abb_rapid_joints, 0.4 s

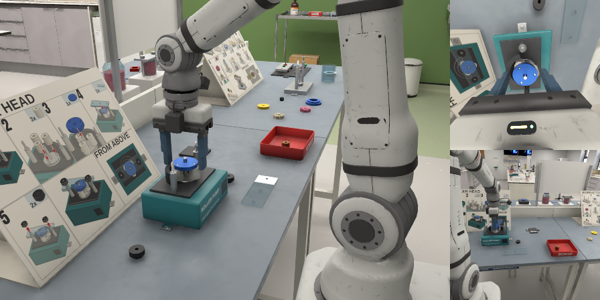R joints 17 3 121 0 56 77, 432 -114 108, 0 0 -100, -100 6 0, 68. Torso joints 391. Camera 103 647 484, 28 -88 -39, -95 -30 -1
MoveAbsJ [16.8,3.5,120.8,-0.4,55.8,76.7], vmax, fine, tool0;
g_MoveTo 67.9;
Set_torso [391.2];

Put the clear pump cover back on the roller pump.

MoveAbsJ [17.5,1.6,119.7,-0.4,58.8,76.0], vmax, fine, tool0;
g_MoveTo 64.9;
